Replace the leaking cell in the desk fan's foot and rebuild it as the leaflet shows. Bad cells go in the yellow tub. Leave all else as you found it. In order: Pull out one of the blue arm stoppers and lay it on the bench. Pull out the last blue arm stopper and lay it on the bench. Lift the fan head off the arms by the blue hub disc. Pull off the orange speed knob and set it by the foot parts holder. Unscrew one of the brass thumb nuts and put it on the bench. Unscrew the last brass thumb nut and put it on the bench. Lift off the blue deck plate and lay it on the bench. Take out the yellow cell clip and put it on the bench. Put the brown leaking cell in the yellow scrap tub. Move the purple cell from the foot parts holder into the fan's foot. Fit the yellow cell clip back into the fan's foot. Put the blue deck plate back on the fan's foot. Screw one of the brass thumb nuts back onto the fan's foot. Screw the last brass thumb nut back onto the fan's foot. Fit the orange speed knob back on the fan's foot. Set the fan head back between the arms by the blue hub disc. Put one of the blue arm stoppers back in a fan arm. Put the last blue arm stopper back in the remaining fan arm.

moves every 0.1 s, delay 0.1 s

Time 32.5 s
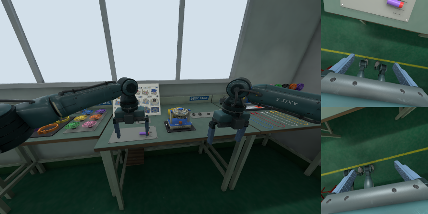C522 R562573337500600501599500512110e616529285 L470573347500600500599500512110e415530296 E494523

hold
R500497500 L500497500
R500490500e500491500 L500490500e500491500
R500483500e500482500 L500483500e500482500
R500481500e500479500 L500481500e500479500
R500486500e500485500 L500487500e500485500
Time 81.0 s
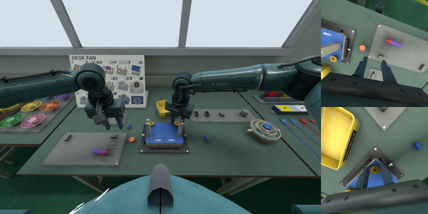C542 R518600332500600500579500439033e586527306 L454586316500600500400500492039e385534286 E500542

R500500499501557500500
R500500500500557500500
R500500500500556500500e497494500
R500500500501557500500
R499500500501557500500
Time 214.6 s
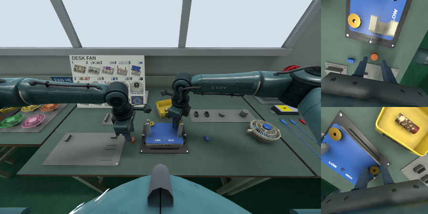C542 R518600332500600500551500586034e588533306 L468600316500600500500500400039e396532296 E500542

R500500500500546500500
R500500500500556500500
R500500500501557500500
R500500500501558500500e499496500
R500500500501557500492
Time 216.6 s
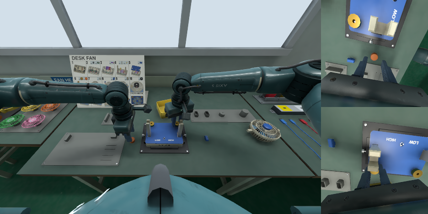C542 R518600331500600500403500477023e587529306 L468600316500600500500500400039e396532296 E500542

R500500501501557500500
R500500501501557499500e498494500
R500500501501557499500
R500500501501556499500
R500500501501557500500
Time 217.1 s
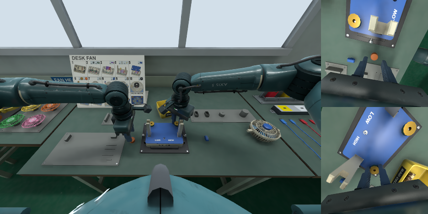C542 R518600331500600500430500572023e586527306 L468600316500600500500500400039e396532296 E500542

R500500501501557500500
R500500501501554500500e497493500
R500500501501534500500
hold
hold
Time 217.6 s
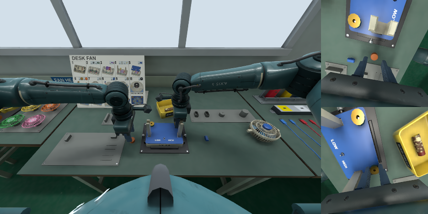C542 R518601332500600500505500600023e586525306 L468600316500600500500500400039e396532296 E500542

hold
R500500501500477500510
R500500501500454500500
R500500501500443500500
R500500499500442500500
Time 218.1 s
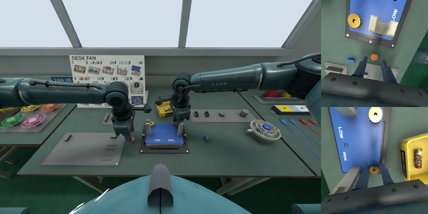C542 R518601332500600500464500593033e586526306 L468600316500600500500500400039e396532296 E500542

R500500499500444500500
R500500500500444500500
R500500500500443500500e500501500
R501500500499442500500
R500500500499443500500
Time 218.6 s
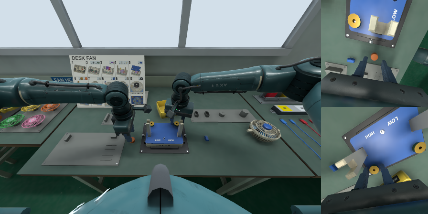C542 R518600332500600500401500517033e586528306 L468600316500600500500500400039e396532296 E500542

R500500500499443500500
R500500500500443501500
R500500500500443501500e500500500
R500500500499443500500
R500500500499443500500
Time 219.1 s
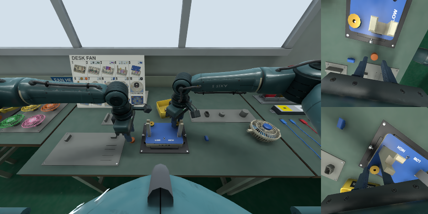C542 R518601332500600500436500423033e587530306 L468600316500600500500500400039e396532296 E500542

R500500500499443500500
R500500500500443500500
R500500500500443500500
R500500500499444500500
R500500500499443500500e500500500
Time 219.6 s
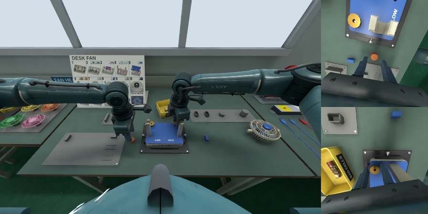C542 R518600332501600500534500406033e587531306 L468600316500600500500500400039e396532296 E500542

R500500500499443500500
R500500500499443500500
R500500500499443500500
R500500500499443501500
R500500500499443501500e500501500
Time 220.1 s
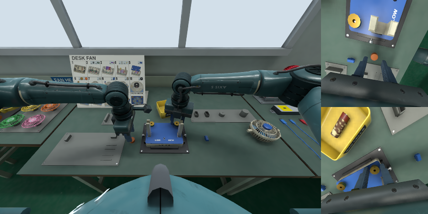C542 R518600332501600500598499482033e587532306 L468600316500600500500500400039e396532296 E500542

R500501500500444500500
R500500500500444500500
R500500499499443500500
R500500500499446500500
R500500501500466500500e500499500
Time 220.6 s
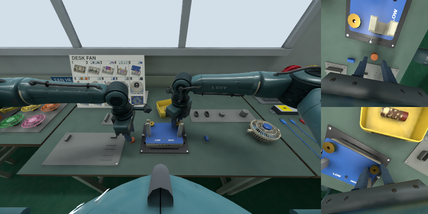C542 R518600331500600500567500574033e588533306 L468600316500600500500500400039e396532296 E500542

R500500500500487500500
hold
R500500500500500500500
hold
R500500500500504500483
R500500500500523500500
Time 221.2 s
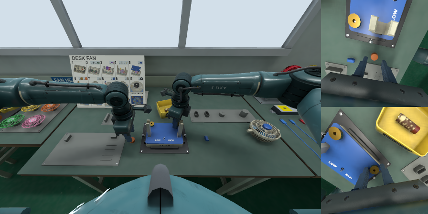C542 R518601332500600500550500587033e588533306 L468600316500600500500500400039e396532296 E500542

R500500500501544500500
R500500501501555500500
R500500501501557500500e499496500
R500500501501557499492
R500500501501557499500
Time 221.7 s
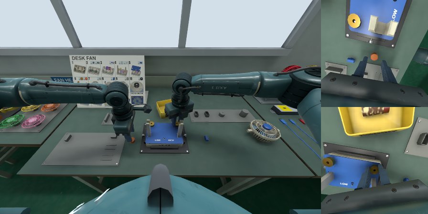C542 R518601332500600500595500530023e588533306 L468600316500600500500500400039e396532296 E500542

R500500501501557499500
R500500501501557499500
R500500501501557499500e499495500
R500500501501557499500
R500500501501557499500
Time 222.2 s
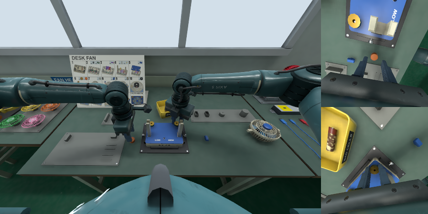C542 R518600332500600500575500433023e588532306 L468600316500600500500500400039e396532296 E500542

R500500501501557499500
R500500501501557499500
R500500501501557499500e499495500
R500500501501557499500
R500500501501558499500
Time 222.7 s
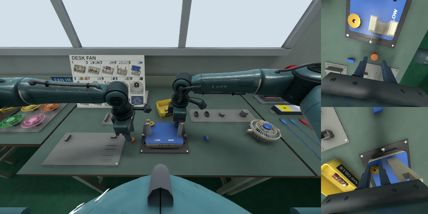C542 R518601331500600499481499402023e587531306 L468600316500600500500500400039e396532296 E500542

R500500501501557499500
R500500501501557499500
R500500501501558499500e498494500
R500500501501558499500
R500500501501557498500
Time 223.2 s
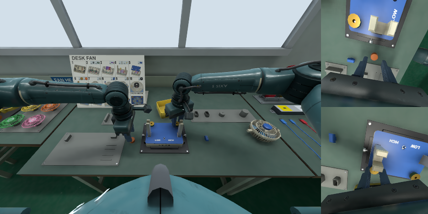C542 R518601331499600499406499467023e587529306 L468600316500600500500500400039e396532296 E500542

R500500501501557498500
R500500501501557499500
R500500501501558499500
R500500501501557499500e497492500
R500500501501556499500
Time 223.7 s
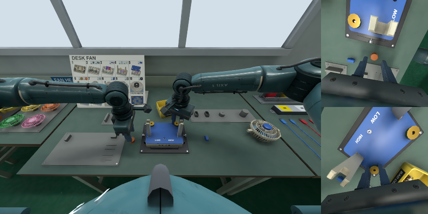C542 R518601331499600500424500565023e587528306 L468600316500600500500500400039e396532296 E500542

R500500501501557499500
R499500501501553499500
R499500501501534499500
hold
R500500501500502500500
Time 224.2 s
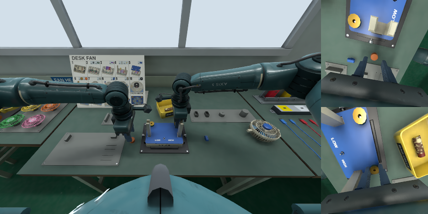C542 R518601332500600500503500600023e586526306 L468600316500600500500500400039e396532296 E500542

hold
hold
R499500501500477500510
R499500501500454500500
R500500500499443500500
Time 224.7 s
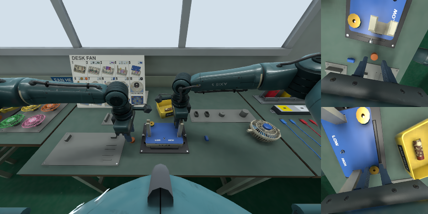C542 R518601332500600500485500599032e586526306 L468600316500600500500500400039e396532296 E500542

R501500499499442500500
R500500500499442500500e501502500
R500500500500443500500
R500500500500443500500
R501500500499443500500
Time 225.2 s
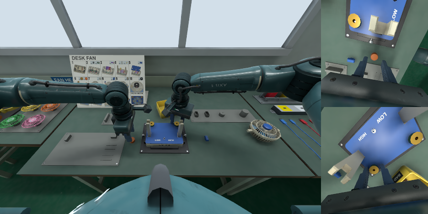C542 R518601332500600500407500536033e586528306 L468600316500600500500500400039e396532296 E500542

R500500500499444500500e500500500
R500500500499443501500
R500500500500443501500
R500501500500444500500
R500500500499443500500
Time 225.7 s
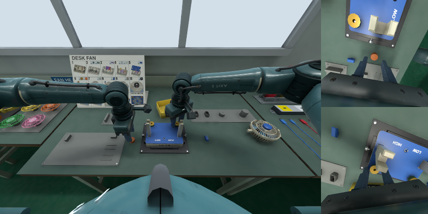C542 R518601332500600500421500438033e587529306 L468600316500600500500500400039e396532296 E500542

R500500500499442500500
R500500500499443500500
R500500500500444500500e500500500
R500500500500443500500
R500500500499443500500
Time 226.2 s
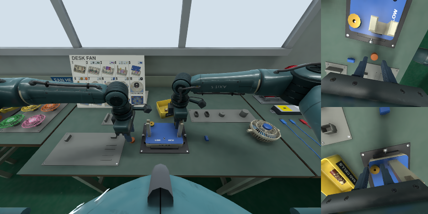C542 R518601332501600500513500401033e587531306 L468600316500600500500500400039e396532296 E500542

R500500499499443500500
R500500500499443501500
R500500500499442500500e500500500
R500500500499443500500
R500500500499443500500
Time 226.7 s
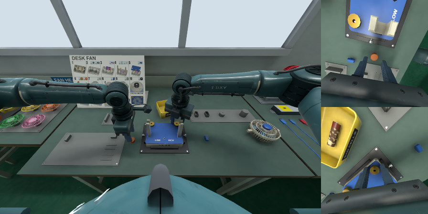C542 R518601332501600500592500462033e587532306 L468600316500600500500500400039e396532296 E500542

R500500500499444500500
R500500500500443500500
R500500500500443501500e499498500
R500500500499443500500
R500500500499446500500
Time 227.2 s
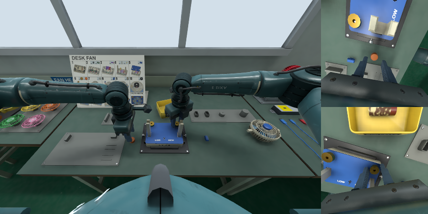C542 R518600332500600500581500559033e588533306 L468600316500600500500500400039e396532296 E500542

R500500500499465500500
R500500500500487500500
R500500500
hold
R500500500500504500483
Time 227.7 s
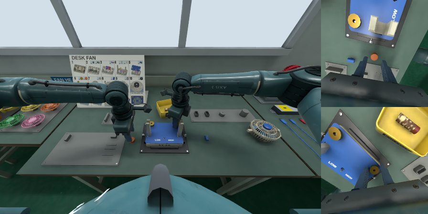C542 R518600332500600500550500587033e588533306 L468599316500600500500500400039e396532296 E500542

R500500500500523500500
R500500500501544500500
R500500501501554500500
R500500501501557500500
R500500501501557500500e499495500
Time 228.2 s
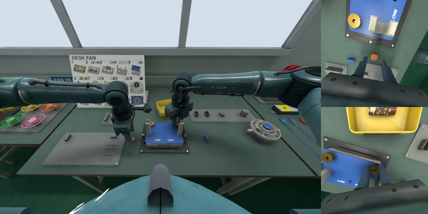C542 R518600332500600500591500541024e588533306 L468599316500600500500500400039e396532296 E500542

R500500500501557499500
R500500500501557499500
R500500500501557499500
R500500500501557499500
R500500501501557499500
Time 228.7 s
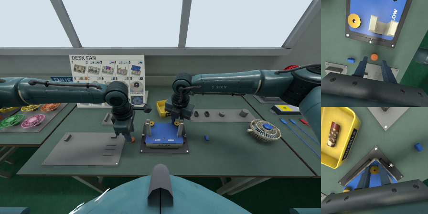C542 R518600331500600500581500442024e588532306 L468600316500600500500500400039e396532296 E500542

R500500501501557500500e499495500
R500500501501557500500
R500500501501557500500
R500500501501557500500
R500500501501558500500
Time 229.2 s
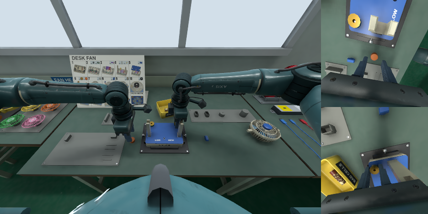C542 R518601331500600500492500400024e587531306 L468600316500600500500500400039e396532296 E500542

R500500501501557500500
R500500501501557499500e499496500
R500500501501557499500
R500500501501557499500
R500500501502557499500e498494500
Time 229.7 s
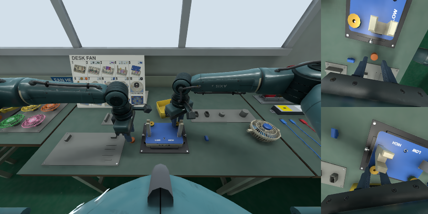C542 R518601331500600499410500457024e587530306 L468600316500600500500500400039e396532296 E500542

R500500501502557499500
R500500501501557499500
R500500501501557499500
R500500501501558499500
R500500501501557499500e498494500
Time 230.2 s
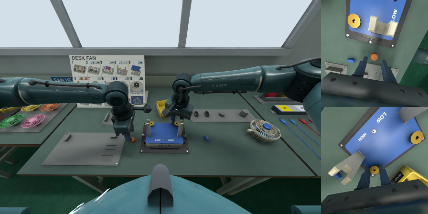C542 R518601331500600500417500556024e587528306 L468600316500600500500500400039e396532296 E500542

R500500501501557499500
R500500501501557500500
R499500501500553500500
R499500501500534500500
hold
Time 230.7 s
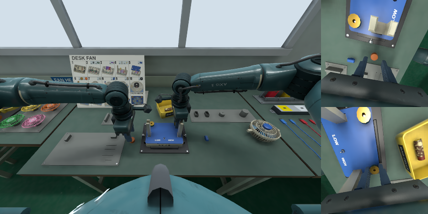C542 R518601332500600500500500600024e586526306 L468600316500600500500500400039e396532296 E500542

hold
R500500501500500500500
hold
R500500500
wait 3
R500500500500477500510
R500500501500454500509
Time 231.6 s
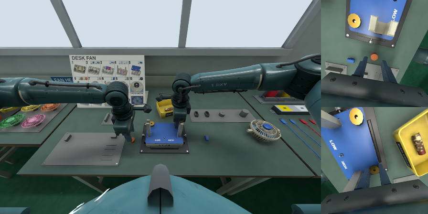C542 R518601331500600500506500600024e586526306 L468600316500600500500500400039e396532296 E500542

R500500500499444500500
R500500500499443500500
R500500500500443501500
R500500500500443501500e500501500
R500500500499443500500
